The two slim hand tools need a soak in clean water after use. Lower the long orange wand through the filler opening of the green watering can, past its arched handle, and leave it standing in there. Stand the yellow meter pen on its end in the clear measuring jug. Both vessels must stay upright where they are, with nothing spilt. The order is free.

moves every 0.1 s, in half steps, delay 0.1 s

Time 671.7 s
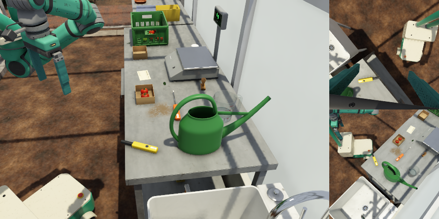C538 R404618429500600500421500561128e418591514

hold
R506506502500496500500
R513516505500492500500
R528536512500480500500
R544558520500468500495
R559576525500458500500
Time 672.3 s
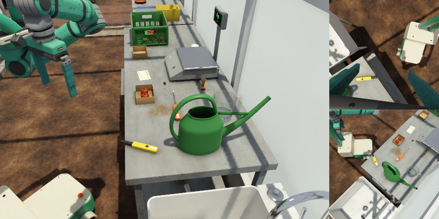C538 R408623431500600500415500553128e419593517

R565586527500452500491
R570590529500450500500
R570590529498450499493
R570590529498450499500
R570588529500448500493
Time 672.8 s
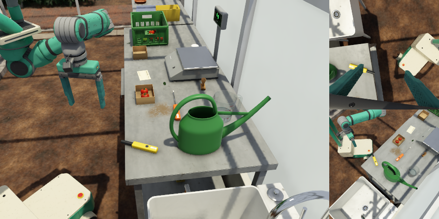C538 R426647438500600500401500511108e424601530

R572590529500448500500e515544535
R570590529498450499493
R570590529499450497500
R570590529501450498493
R570590529500450500500
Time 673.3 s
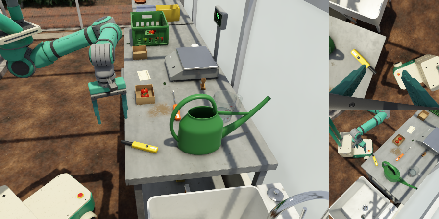C538 R445671446500600500407500463087e428612540

R570590529500450500493
R570590529501450498500
R570592529501450498496
R570592529499448497500
R569592526499448497500
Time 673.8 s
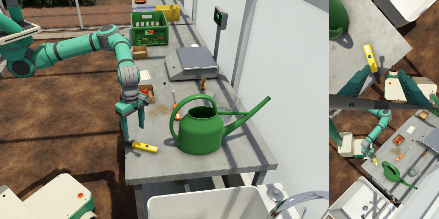C538 R464696454499600500434500425076e431624544

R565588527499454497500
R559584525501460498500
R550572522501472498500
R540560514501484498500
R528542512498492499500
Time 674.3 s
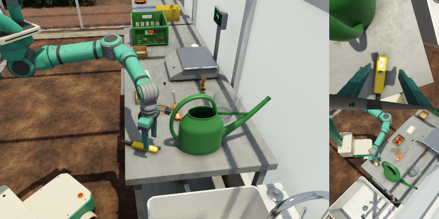C538 R480718460500600500464500407076e433636544

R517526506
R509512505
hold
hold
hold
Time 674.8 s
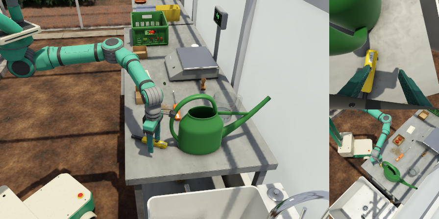C538 R483723462500600500467500406076e433640544

hold
R499500502501500498500
R500498513498502493500
R499498527495504485495
R501496547491504476500e480494586
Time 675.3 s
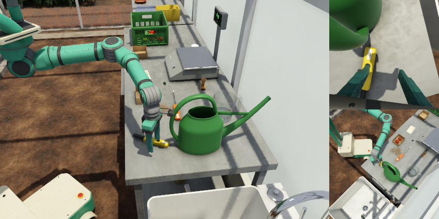C538 R483723464504600499466500406076e433640546

R499498557490504473495
R499504551490504475500
R503516535491504482495
R505528517497504490500
R507536505
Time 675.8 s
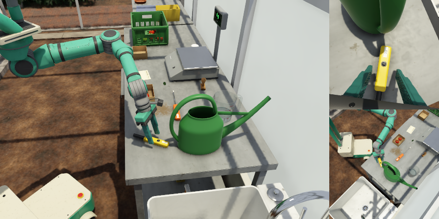C538 R483725475524597491462500407062e427639568

R505530498500500500500
R505520498
R503510499
hold
hold
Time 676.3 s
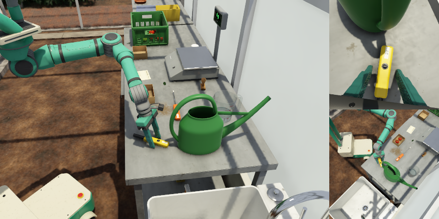C538 R484731475524597491462500408062e427643568

hold
R500498500500500500460
R500498500500500500460
R500500500500500500460
R500500500500500500469
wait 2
R497498501500502500500
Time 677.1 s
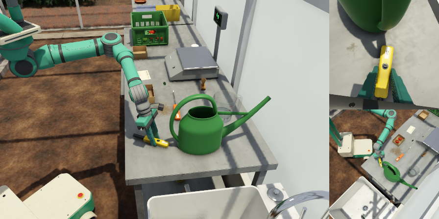C538 R484731475524597491462500408031e427643568

R496494501500506500500
R485490501500514500500
R470488502500524500500
R457490502500532500500
R449494501500536500500
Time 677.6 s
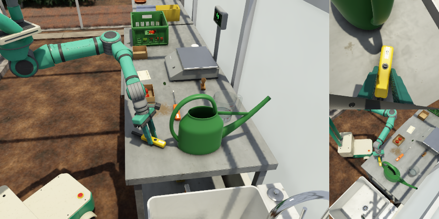C538 R480729475523597488450501413031e426642571

R454502503500532500500
R465508503499522502500
R480510502499512502500
R489508500
R497506501500502500531
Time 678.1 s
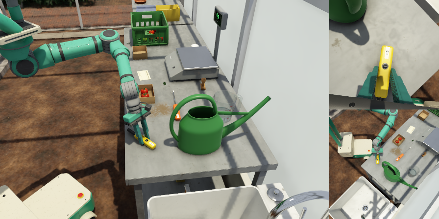C538 R471730475520597483433500426031e423642577

R500502500
hold
hold
R503500497501500503500
R509498493504500506500
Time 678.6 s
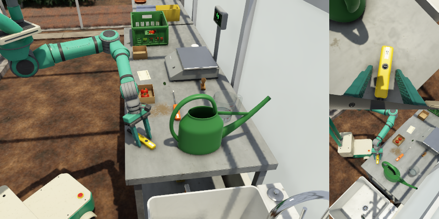C538 R470731475519597483432500426062e423643577

R518498485509500510500
R527496478516500516500
R529498472517500519500
R529500472516500516500
R524504479514500513500
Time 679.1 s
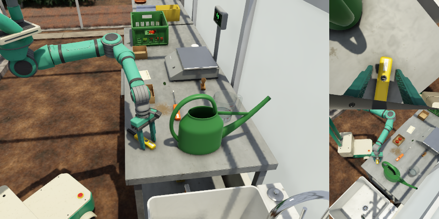C538 R476730470507600494432500426062e429642563

R517504483511500510500
R510502491506500506500
hold
hold
hold
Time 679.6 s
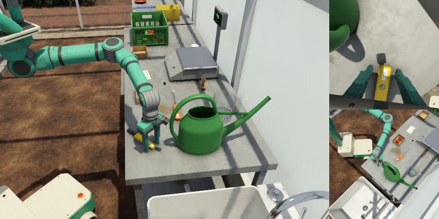C538 R480731467500600500432500426062e432643550

R500500500500500500460
R500500500500500500460
R500500500500500500460
R500500500500500500469
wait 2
R498496499
R497488501
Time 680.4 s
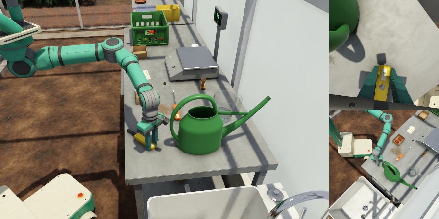C538 R480731467500600500432500426031e432643550

R496470505501498498500
R493450508499496496500
R488430517501492490500
R488416530504488482500
R496406541504482476500
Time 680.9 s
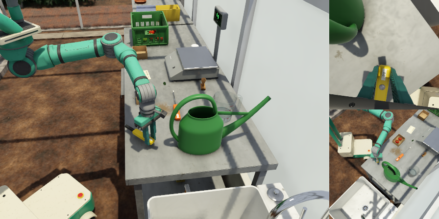C538 R478721469504600500435503424031e431636554

R513402553504478472500
R533402558504478470500
R551404560503478467500
R566408559501476466500e475464534
R577414559499476466500e482488532
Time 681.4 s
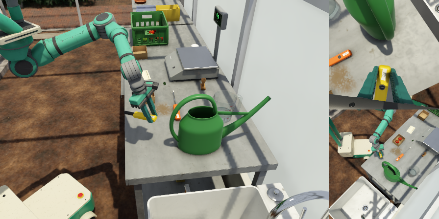C538 R483696483530595507453521414031e423615566

R586422557500478464500e485486524
R591424555498480463500e488492521
R596426553496480463500e495512520
R600432554496480463500e497514516
R604436549494482462500
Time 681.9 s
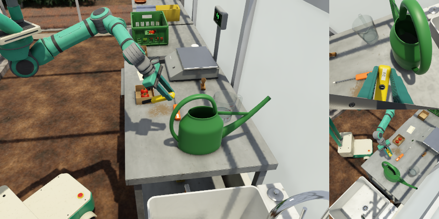C538 R506674498557581514480530407031e419614573

R604440547492482461500
R607444546490484463500
R609448545490486463500
R612454543490486461500
R613456540489488460500
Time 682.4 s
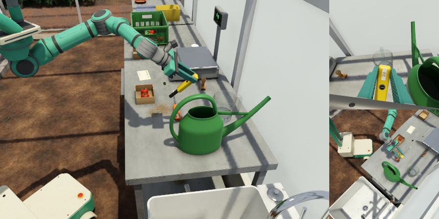C538 R535659511578560519505524403031e420616574

R617464536489490460500e519526477
R619468535489490460500e522530467
R615472529488492462500e527544459
R609482527488494466500e529554453
R595488520490496473500e527550448
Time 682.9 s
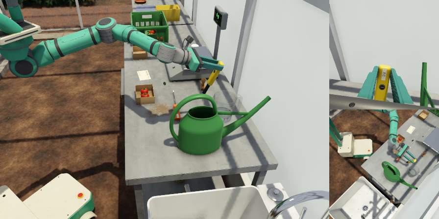C538 R566649521592532523522509403031e425625566

R578496514494498481500e523540447
R556500509498500489500
R537502504498500493500
R519500500
hold
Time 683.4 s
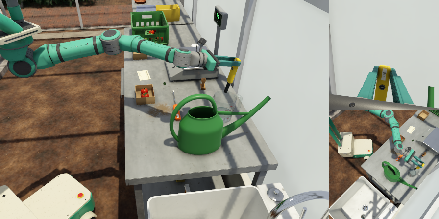C538 R584647525595519524525500403031e431634554

R501502498
hold
hold
R502508501
R502520501500502500500
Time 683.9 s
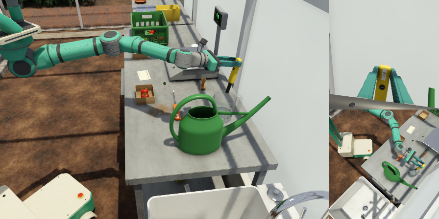C538 R585647525595519524525500403031e431635553

R503538499e500504500
R504554499502504501500e501506498
R505570498e503524497
R505584504e504534495
R504586501e504530489
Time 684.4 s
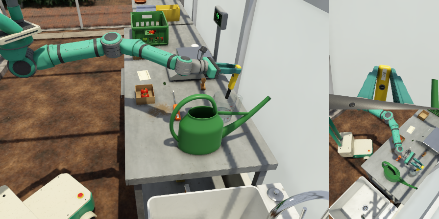C538 R586659525596519522523501403031e431638553

R504584501e506524483
R504574501e505522480
R504562501e504524482
R504552501499500502500e504520482
R506544502e503514480
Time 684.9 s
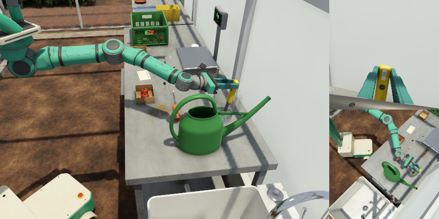C538 R587680526596519522522500403031e433645549

R506532502e502512482
R504524501
R500516500
R500508500
R500502500
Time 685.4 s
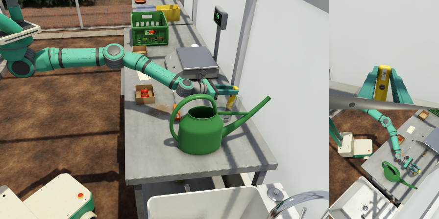C538 R588688526596519522522500403031e433649545

R500500500
hold
hold
R500500500500500500521
hold
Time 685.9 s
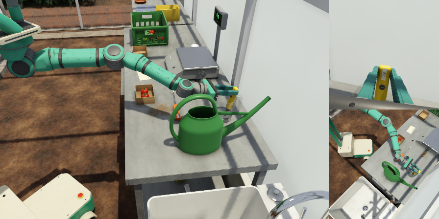C538 R588689526596519522522500403031e433649545

hold
hold
R496498501
R486496497
R472492495
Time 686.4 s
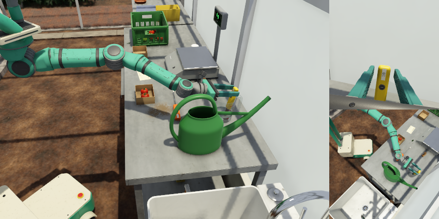C538 R588689526596519522522500403052e433649545

R456490491
R446484490504500506500
R444478489512502515500
R446472492521504524500e485414524
R446470496529506533500
